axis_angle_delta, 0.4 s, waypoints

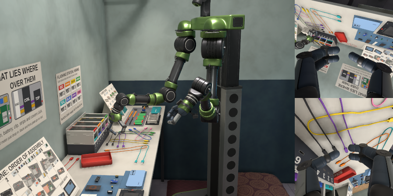R 610 -60 62, -7 32 -95, -86 46 22, 19, tips 0 -18 129, 12 18 130, -12 18 130. L 423 452 292, 57 -46 -68, 40 88 -26, 20, tips 0 19 129, 12 -17 130, -12 -17 130. Base. Camera 844 1790 735, -23 -95 -23, -97 24 -3

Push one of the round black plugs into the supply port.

right position: 3.6 1.5 -1.5; rotation: -0.28 -0.45 0.85 19.9; gripper: 1.9; thumb: 0.0 0.0 0.0; index: 0.0 0.0 0.0; middle: 0.0 0.0 0.0
left position: 0.0 0.0 0.0; gripper: 2.0; thumb: 0.0 -0.1 0.0; index: 0.0 0.0 0.0; middle: 0.0 0.0 0.0
base: 0.0 0.0 0.0
